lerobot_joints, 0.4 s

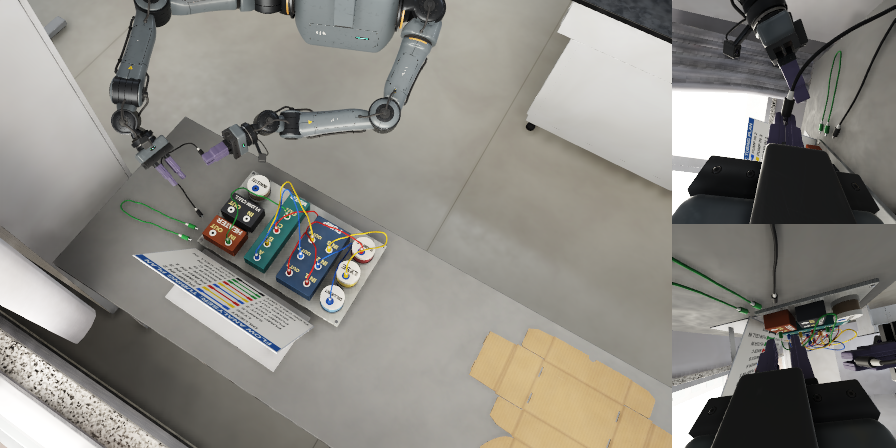R joints 109 68 -121 76 -30 45 -114, 624 -418 876, 46 67 -58, -82 57 0, 21. L joints 64 -10 -90 74 23 -34 -32, 561 -336 906, 72 -70 0, 0 0 -100, 4. Torso joints 216. Base. Camera 1344 82 2249, -42 -2 -91, -13 99 4
{"right_j1.pos": 109.4, "right_j2.pos": 68.4, "right_j3.pos": -120.7, "right_j4.pos": 76.4, "right_j5.pos": -30.1, "right_j6.pos": 44.6, "right_j7.pos": -113.6, "right_grip.pos": 22, "left_j1.pos": 63.7, "left_j2.pos": -9.7, "left_j3.pos": -90.2, "left_j4.pos": 73.8, "left_j5.pos": 22.6, "left_j6.pos": -34.0, "left_j7.pos": -31.8, "left_grip.pos": 4, "t1.pos": 215.6, "forward.pos": 0.0, "left.pos": 0.0, "turn_left.pos": 0.0}

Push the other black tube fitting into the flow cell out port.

{"right_j1.pos": 98.7, "right_j2.pos": 62.2, "right_j3.pos": -120.1, "right_j4.pos": 66.3, "right_j5.pos": -21.6, "right_j6.pos": 50.5, "right_j7.pos": -115.4, "right_grip.pos": 22, "left_j1.pos": 63.7, "left_j2.pos": -9.7, "left_j3.pos": -90.2, "left_j4.pos": 73.7, "left_j5.pos": 22.5, "left_j6.pos": -34.0, "left_j7.pos": -31.8, "left_grip.pos": 0, "t1.pos": 215.8, "forward.pos": 0.0, "left.pos": 0.0, "turn_left.pos": 0.0}
